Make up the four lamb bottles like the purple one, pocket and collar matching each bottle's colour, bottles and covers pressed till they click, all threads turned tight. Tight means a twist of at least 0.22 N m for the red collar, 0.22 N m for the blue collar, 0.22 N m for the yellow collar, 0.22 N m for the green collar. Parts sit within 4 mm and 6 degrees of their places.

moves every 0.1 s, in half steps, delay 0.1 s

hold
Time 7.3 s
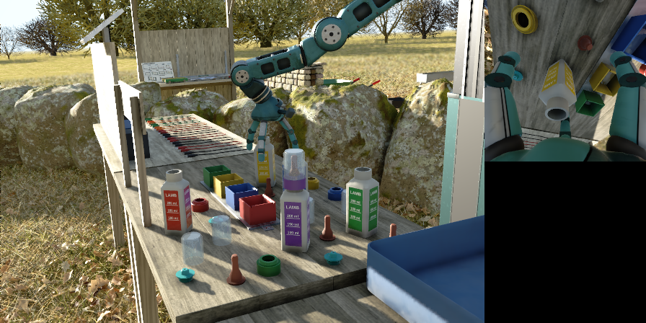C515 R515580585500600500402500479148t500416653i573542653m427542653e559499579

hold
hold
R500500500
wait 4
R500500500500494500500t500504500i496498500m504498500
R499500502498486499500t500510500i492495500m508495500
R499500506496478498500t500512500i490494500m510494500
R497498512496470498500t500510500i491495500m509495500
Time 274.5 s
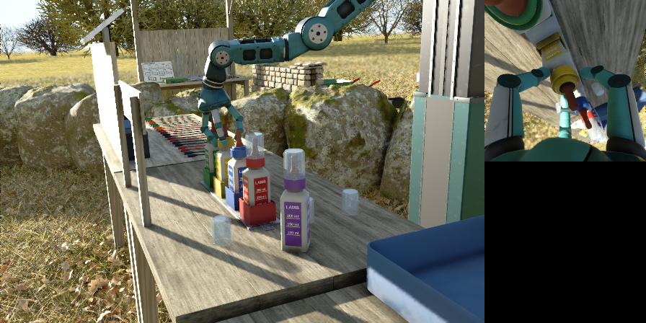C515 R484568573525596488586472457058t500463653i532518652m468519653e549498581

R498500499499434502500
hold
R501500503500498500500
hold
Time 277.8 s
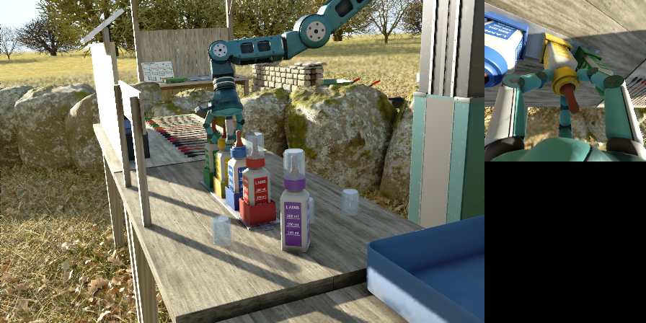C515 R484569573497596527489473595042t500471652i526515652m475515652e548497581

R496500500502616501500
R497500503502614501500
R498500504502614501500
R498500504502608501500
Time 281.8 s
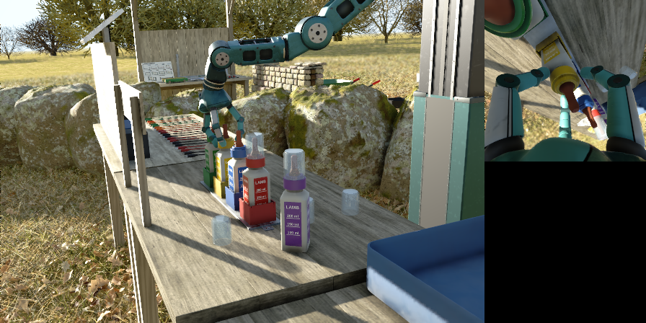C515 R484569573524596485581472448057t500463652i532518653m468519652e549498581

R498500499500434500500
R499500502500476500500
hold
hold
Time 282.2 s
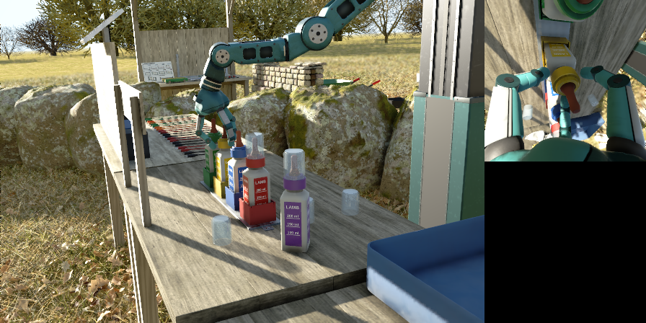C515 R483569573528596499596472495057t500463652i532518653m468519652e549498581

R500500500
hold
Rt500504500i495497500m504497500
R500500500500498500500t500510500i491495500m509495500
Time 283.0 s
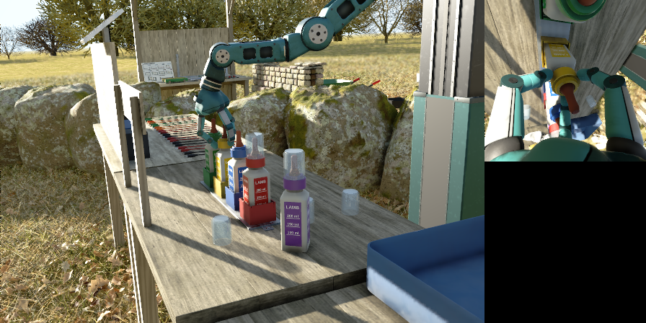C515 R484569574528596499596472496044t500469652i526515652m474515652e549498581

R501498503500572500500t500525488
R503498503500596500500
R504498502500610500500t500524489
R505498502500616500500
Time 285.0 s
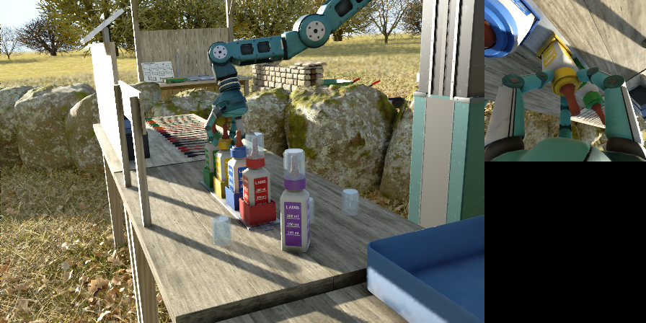C515 R484570573486596524449472581042t500471651i525515651m475515651e548496581

R496498500501616503500
R496498500502616501500
R496498500502614501500
R497498503502614501500
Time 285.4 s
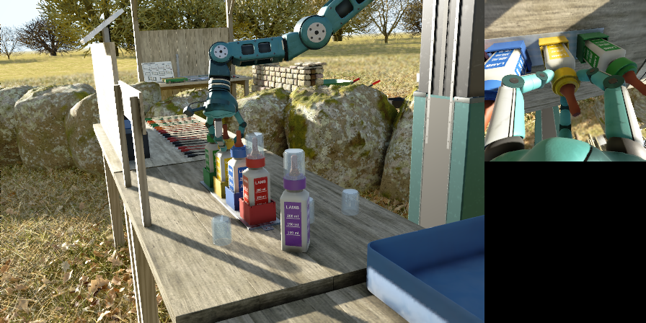C515 R484570573509596526530472591042t500471651i525515651m475515651e548497581

R498498504502616501500
R498498504502616501500
R499498502499588502500
R500498500499542502500
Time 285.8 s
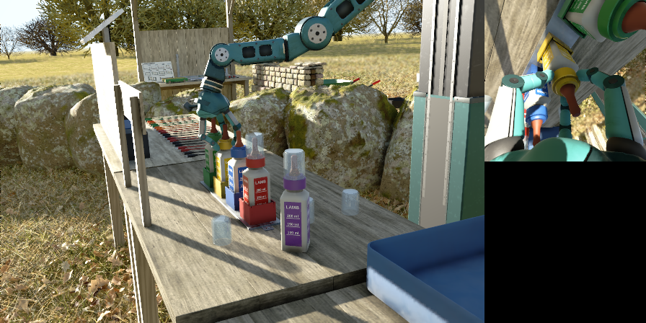C515 R483570573526596511589472537042t500471651i525515651m475515651e549498581

hold
hold
R501498498501500498500
hold
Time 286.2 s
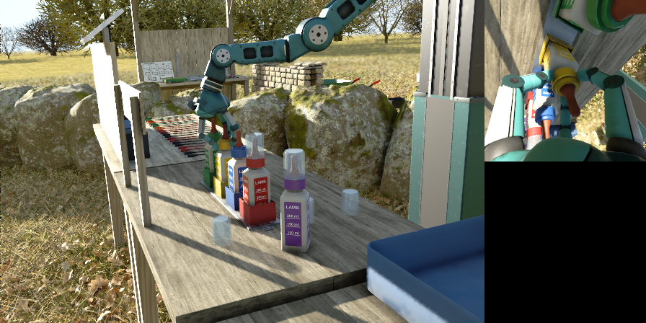C515 R483570573526596508592473528041t500471651i525515651m475515651e549498581

Rt500512496i483490493m517490493
R500498500501504498500t500501500i499500500m501500500
Rt500499500i501500500m499500500
R502500501500504500500t500499500i501500500m499501500
R503500499500486500500t500498499i501500499m499501499
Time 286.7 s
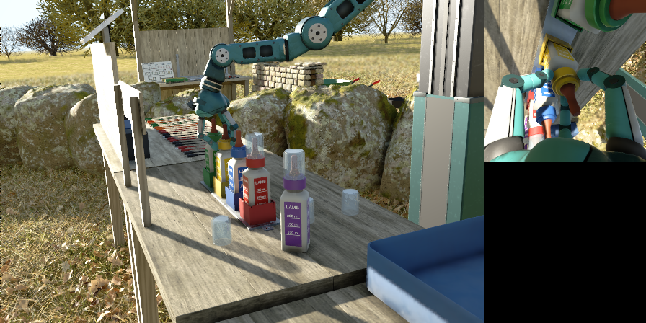C515 R483570573527596508593472526045t500469652i527516652m473516652e549498581

R503500499500452500500i501501499m498501499
R503500497501420498500t500497500i502501500m497502500
R503500497501398498500i502501500m498501500
R503500497500388500500
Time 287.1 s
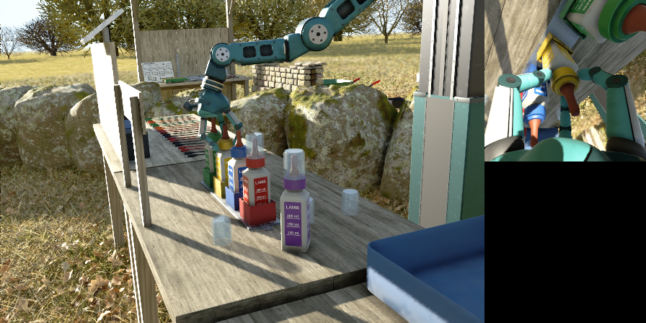C515 R484570573523596516579472554050t500467651i529516652m471517651e549498581

R503500497498384499500i502501500m498501500
R504500500498384499500t500498501i502501501m498501501
R504498502500386500500i502501501
R504500502500384500500t500498501
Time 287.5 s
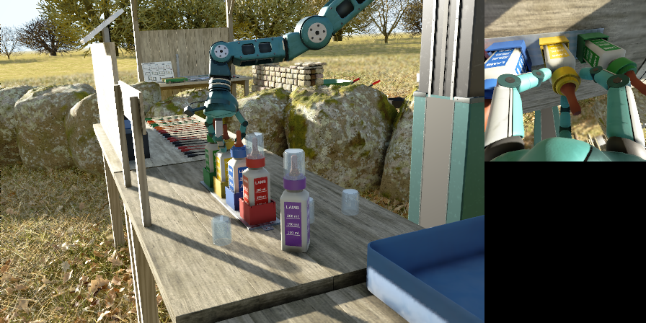C515 R484570573503596528509472596054t500465651i531518652m469518652e549497581

R504500502500386500500
R502500501499412497500
R500500500499458497500
hold
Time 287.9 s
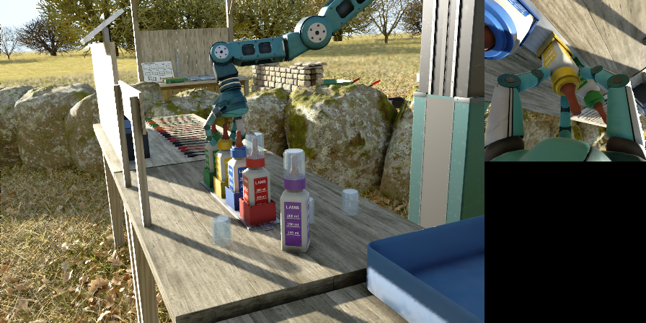C515 R484570573482596521438472573057t500463652i532518653m468518652e548497581

R500500500
hold
R500500500500498500500t500505500i495497500m505497500
R500500500500496500500t500510500m509495500
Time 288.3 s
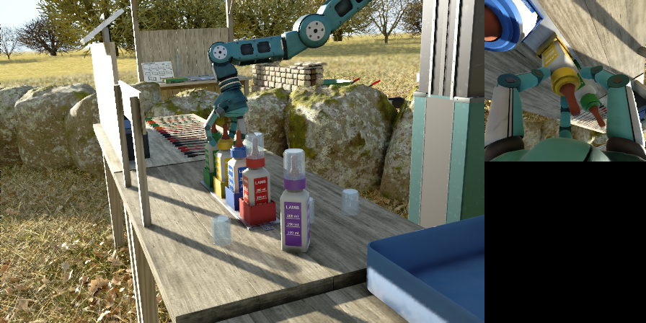C515 R484570573482596520434473570057t500463652i532518653m468518652e547496581

R500498500502496501500t500505500m504497500
R500500500502496501500t500502500i495497500
R498500499500516500500i498499499m502499499
R498500499500550500500t500512496i487492495m515491494
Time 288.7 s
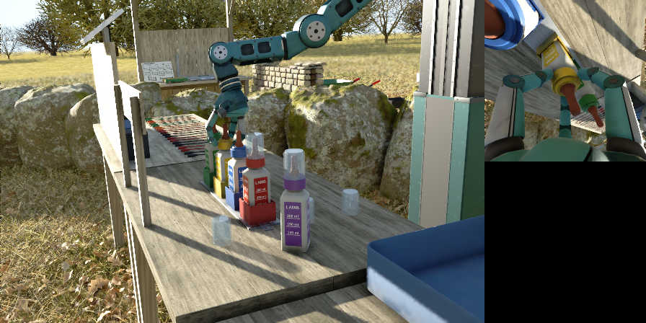C515 R484570573481596520433472569046t500469653i527515653m472516653e548496581

R498500499500580500500t500523491i475486487m528484486
R496500500499600502500t500530486i467481480m536479478
R496498500499612502500m535480478
R495498502501618503500t500527487i467481480
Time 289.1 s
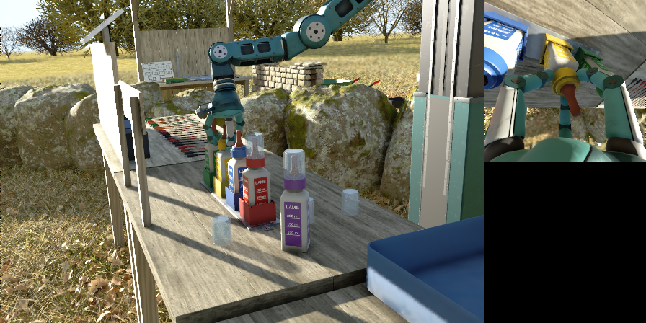C515 R484570573497596528488472595042t500472652i525515652m474515652e548496581

R497498503502618501500
R496496505501618503500
R498498505501620503500
R501498507502622501500
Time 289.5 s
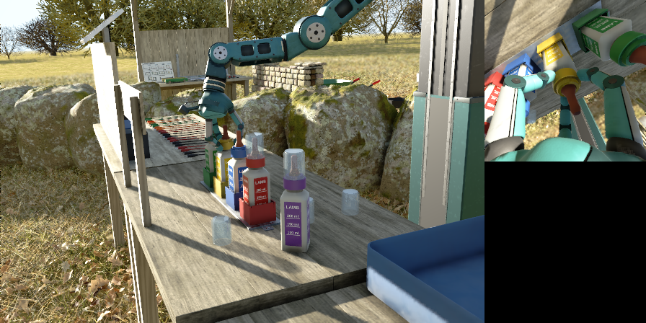C515 R483570573519596520564472572041t500473651i526515652m474515653e548497581

R500498504503596503500
R503498503502548501500
Rt500523489i466481479
R506498501503508499500
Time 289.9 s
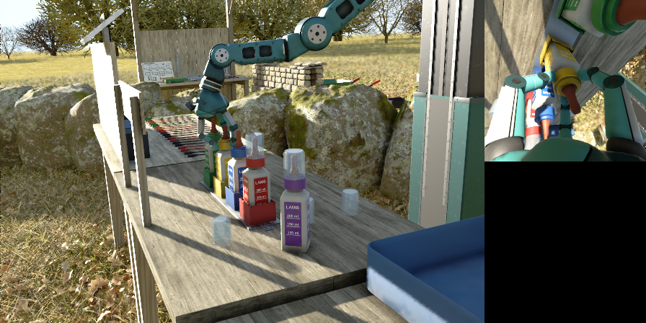C515 R483570573526596508591473531041t500474651i526515652m474515653e549498581

hold
Ri465482479m535481478
Rt500512496i481490492m520489492
R506496501t500501500i499500500m501500500
Rt500499500i501500500m499500500
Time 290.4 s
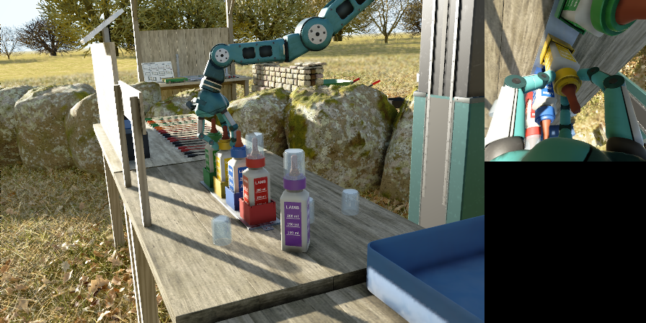C515 R483570573526596508591473531042t500473651i527515652m473515653e549498581

R505496502t500499500i501500500m499501500
R504486502t500499499i500500499m498501499
R503472503t500499499i501501499m497501499
R499450502500494500500t500493500i507504500m493504500
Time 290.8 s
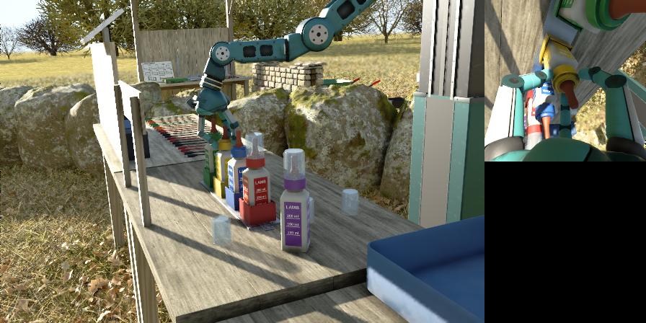C515 R483568573526596508592473528048t500469652i529517652m472516653e549498581

R497428501499482502500t500489500m492504500
R500418496498472504500t500491501
R503420493497468503500
R508426486497466503500
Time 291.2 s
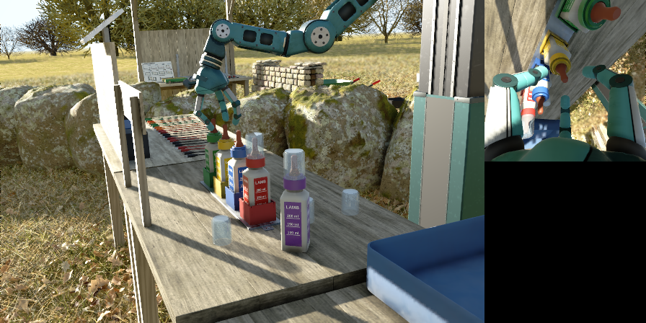C515 R483552573522597511587475542065t500459652i535520653m465520653e551500582

R514432478496464505500
R528446466496466505500
R542460455496468505500
R556480442494468504500
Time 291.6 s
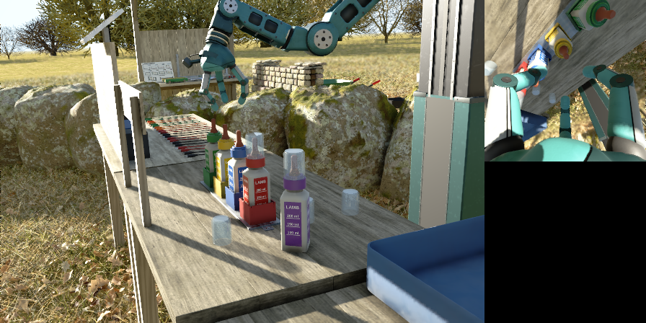C515 R488539567515598513574480564066t500458652i535520653m464521653e552502580

R566498433494472504500
R571512428494476504500
R571520428495478502500
R569528432495480502500
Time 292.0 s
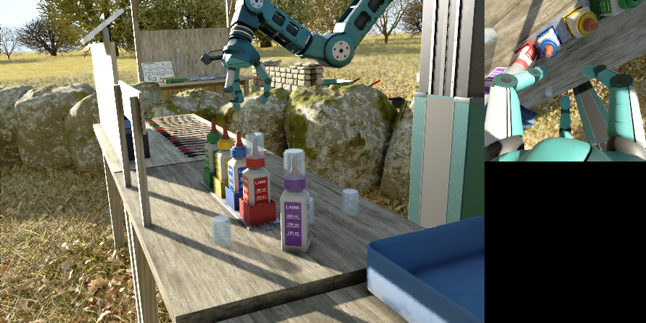C515 R502539552508599511559486579066t500458652i535520653m464521653e562510576

R566532433495482502500
R567534431495480502500
R567536431494478504500
R565540432492476503500
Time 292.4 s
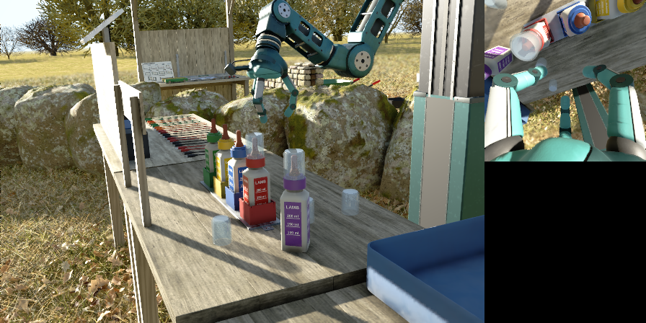C515 R517546537504600509546490588066t500458652i535520653m464521653e574517572

R562544433492472503500
R554556441493470501500
R543574451493470501500
R530588465493474501500
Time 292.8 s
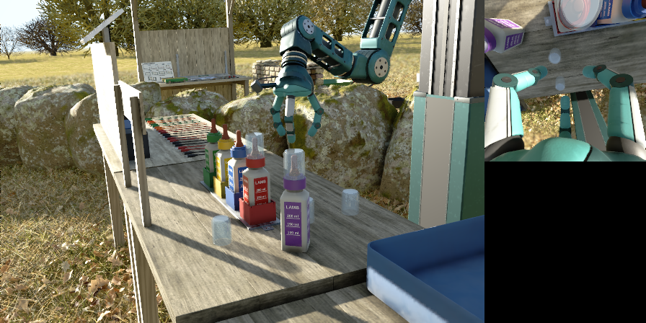C515 R530557523501600504527496596066t500458652i535520653m464521653e585522570

R518596479494480499500
R510598487496484500500
R505596493497490501500
R503582497497494501500
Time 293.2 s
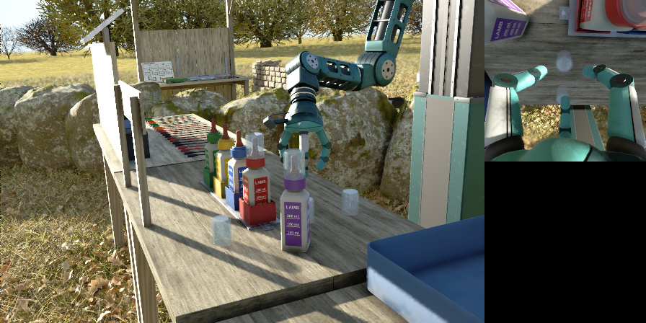C515 R533578518500600501512499599066t500458652i535520653m464521653e590524572

R500560500
R499534502
hold
R500502500500498500500
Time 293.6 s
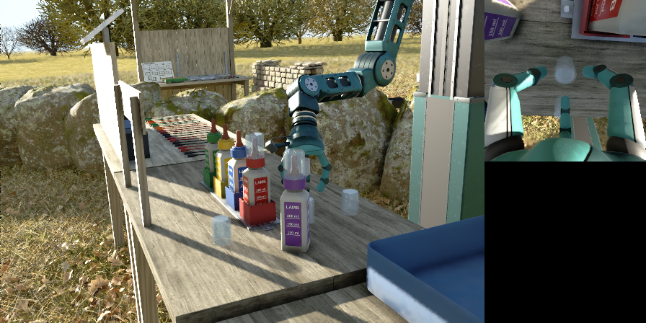C515 R534590518500600500510500599066t500458652i535520653m464521653e590524572

hold
R500498500500500500500
R500506500t500505500i495497500m505497500
R500518500
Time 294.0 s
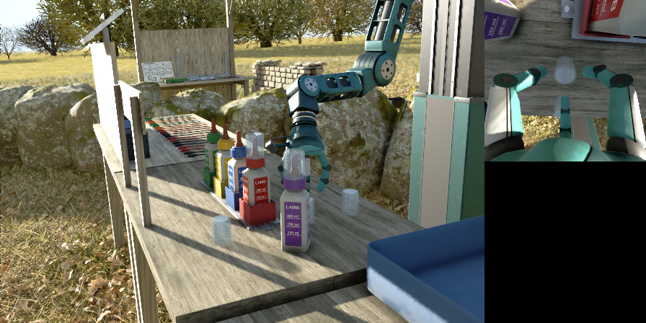C515 R533590518500600500510500600066t500459652i535520653m464521653e590524572

R498528499t500505500
R498532499t500505500i495497500m505497500
R499532502t500505500i495497500m505497500
R500528500t500505500
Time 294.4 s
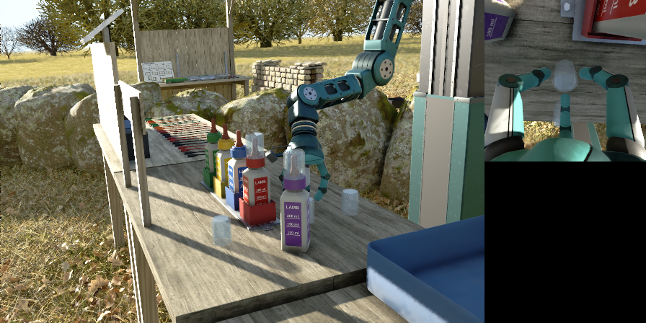C515 R533596518500600501510499600052t500466652i529517653m470517653e588523571

R500520500t500505500i495497500m505497500
R500512500t500505500i495497500m505497500
R500506500t500505500i495497500m505497500
Rt500507498i490494496m510494496
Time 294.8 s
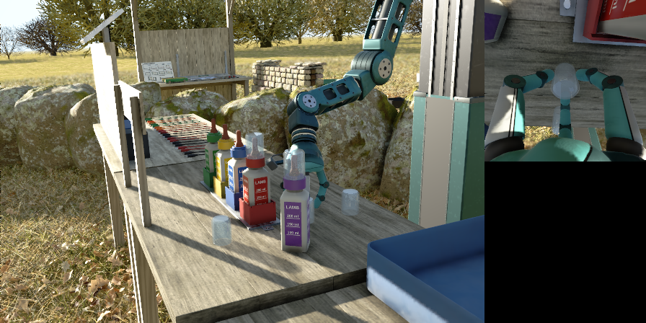C515 R533600518500600500510500600042t500471653i525514653m474515653e587522570

Rt500522489i472484483m529483483
Rt500536479i458476466m543475466
Rt500539475i455474460m546474460
Rt500538476i456475462m545474461
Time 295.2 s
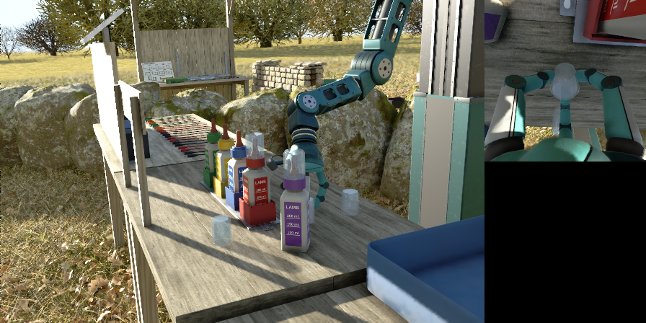C515 R533600518500600500510500600037t500473652i522513651m476514652e587522570

R502490501
R502474501500496500500
R501450503500492500500
R499424506500490500500
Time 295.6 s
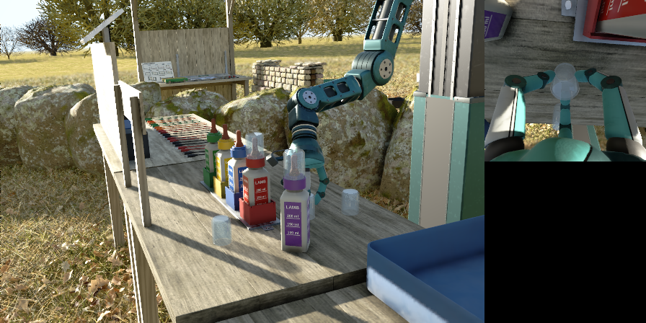C515 R534596518500600500508500600037t500473651i522513651m476514652e588523571

R497408512500488500500
R489402519500488500500
R477404527
R466406533501498498500
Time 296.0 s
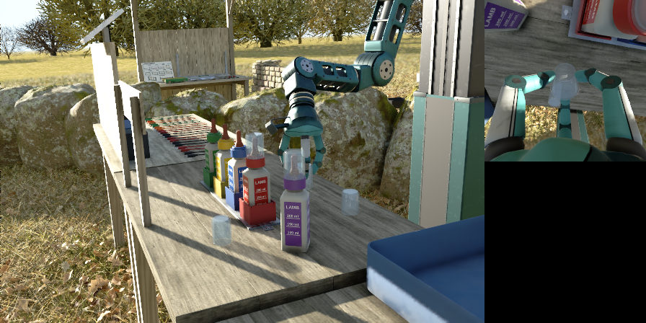C515 R532576521499600500500500600037t500473651i522513651m476514652e589524573

R457414538501502498500
R449422541501506498500
R443426545501510498500
R441430546501510498500
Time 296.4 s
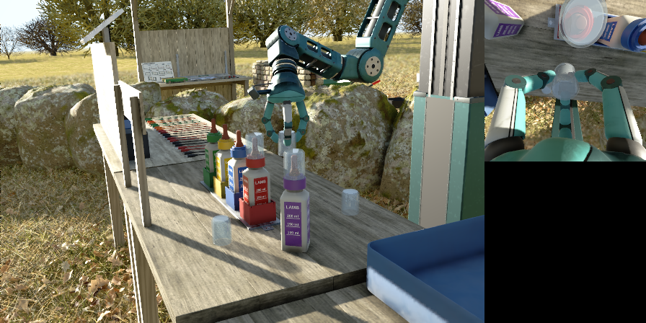C515 R522557530500600500502500600037t500473651i522513651m476514652e581521573

R435434548502512501500
R431440548502512501500
R426452549500510500500
R423468547
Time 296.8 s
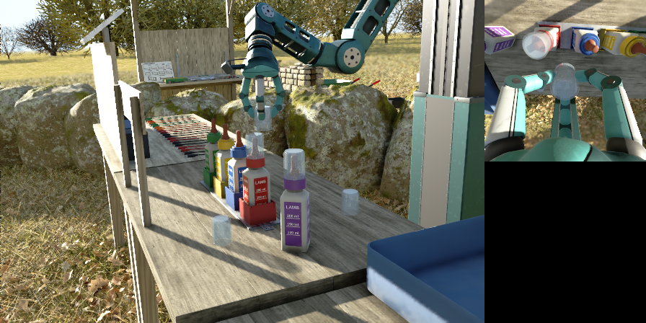C515 R508544541500600500511500599037t500473651i522513651m476514652e569514575

R431488538
R452512520502496501500
R473518508
R490510502
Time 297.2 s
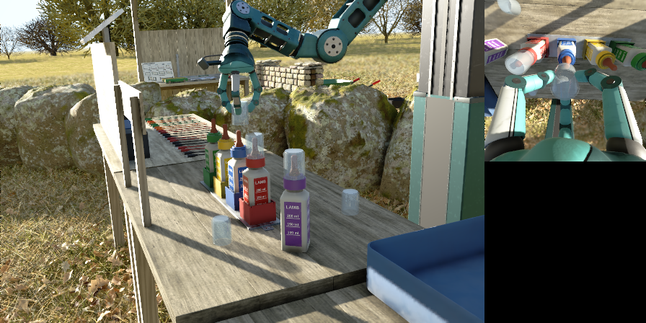C515 R495543548501600500511500599037t500473651i522513651m476514652e558507577

R500502500499498502500
hold
R500500500500500500500
Ri456476464
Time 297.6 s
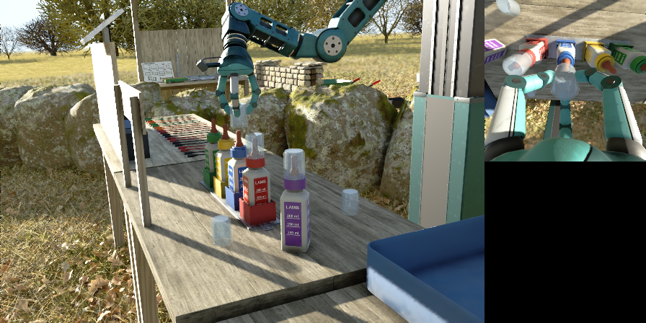C515 R494543548500600500510500600037t500473651i522513651m476514652e557506577

hold
R500506500
R500520500
R500534500
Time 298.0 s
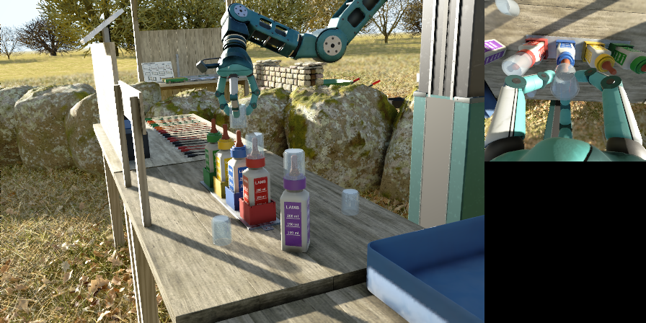C515 R494545548500600500510500600037t500473651i522513651m476514652e557506577

R500544500
R500546500
R500544500
R500540500
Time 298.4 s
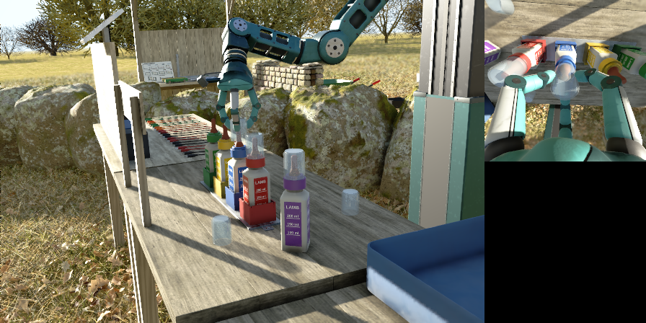C515 R494554548500600500510500599037t500473651i522513651m476514652e559508578

R500538500
R500532500
R502528501
R503532499t500537477i456475462m545474462
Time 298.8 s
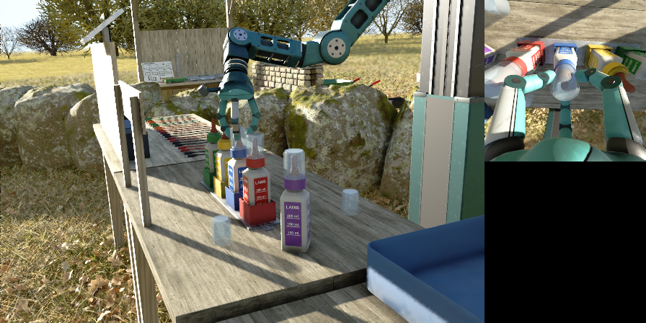C515 R494559548499600500510500599037t500473651i522513651m476514651e560508578

R501534498
R501528498
R503516499
R503506499
R501496498
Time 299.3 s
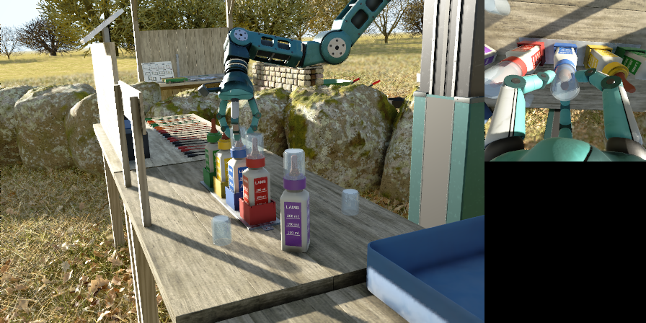C515 R494559548499600500510500599037t500473651i522513651m476514651e560508578

R503492499
R503492499
hold
hold
R501496498t500520491i474485486m526485486
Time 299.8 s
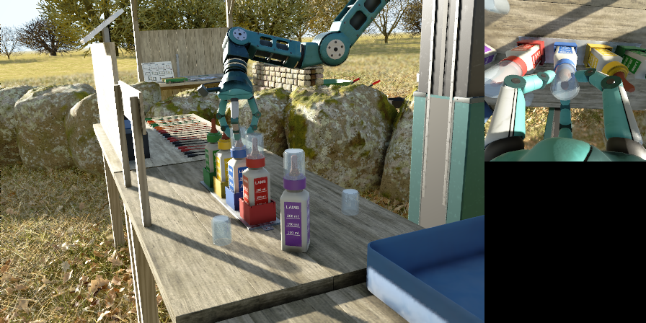C515 R494559548500600500510500599037t500473651i522513651m476514651e560509578

R501498498t500501500i499500500m501500500
R503502499t500499500i501500500m499500500
R501502498t500499500
R501486498t500499499i500500499m499500499
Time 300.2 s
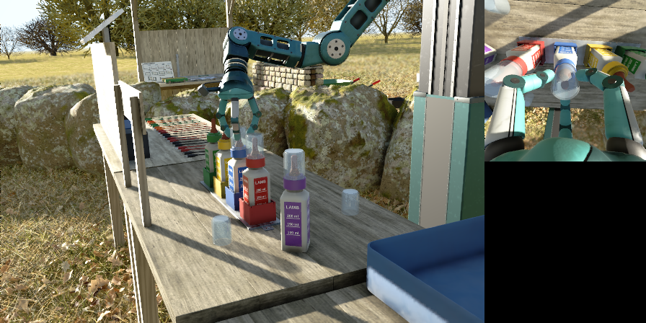C515 R494559548500600500510500599042t500471651i525514652m474515652e560508578

R501466498t500498500i501501500m499501500
R504448500500502500500t500491500i508505500m492505500
R518442499500504500500t500489501i512507500m489506500
R550460496500508500500i510506500m492505500
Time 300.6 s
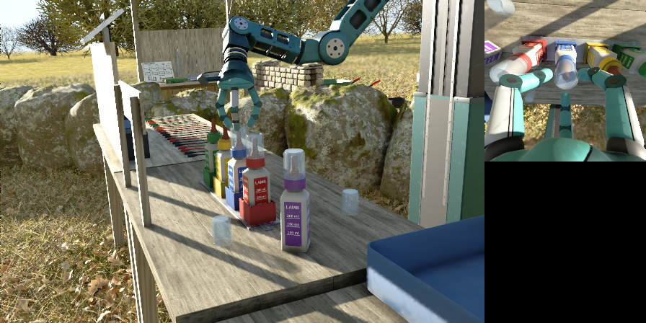C515 R494550548500600500511500599052t500465651i529517652m470517652e559508578

R580486491500512500500t500496501i504503501
R597514483501512498500
R599536478501512498500i499500500
R594548475501512498500m500500501
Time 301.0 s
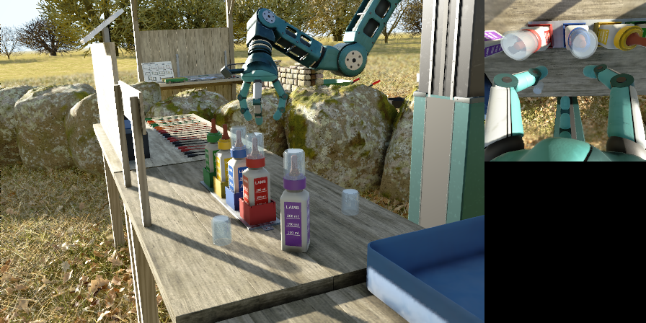C515 R512549545500600500519500598066t500459652i536521653m464521652e571516578

R590554474500512500500
R588556473500510500500
R588556473500510500500
R586558472498512499500
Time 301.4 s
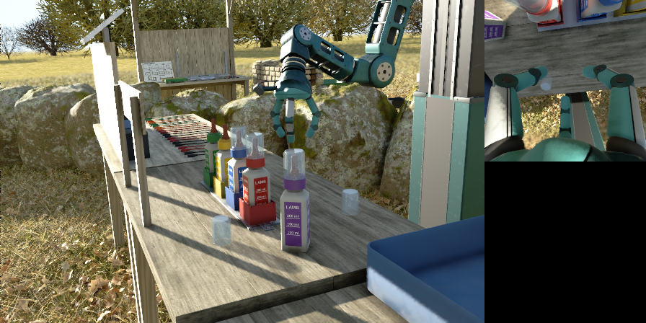C515 R532561539500600501528500596066t500459652i536521652m464521653e591525579

R586560472498512499500
R584562473500512500500
R581564474500510500500
R577566475500510500500
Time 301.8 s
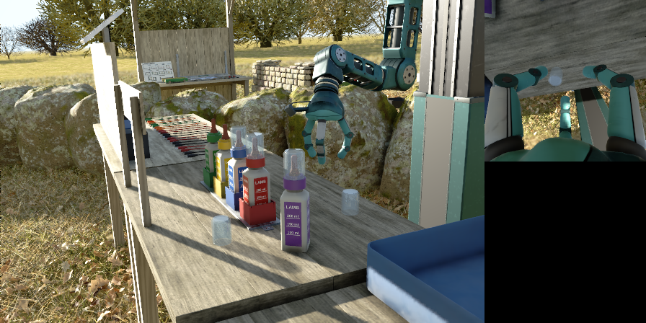C515 R551574533500600501536500593066t500459652i536521652m464521653e609529585

R569566478498512499500
R546558485498508499500
R523544493500504500500
R508524497
